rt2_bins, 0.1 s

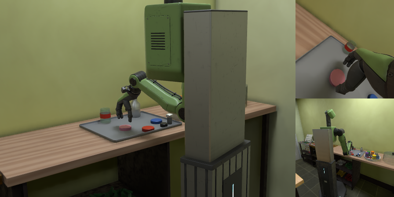R 504 -223 63, 0 0 -100, 97 -23 0, 68, tips 15 6 125, 24 88 125, 6 88 125, -10 40 66. Base. Camera -630 952 496, 63 -75 -21, -77 -64 -3

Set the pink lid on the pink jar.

0 129 128 118 128 128 130 75 128 128 128 128 128 128 128 128 128 128 128 128 128 128 128
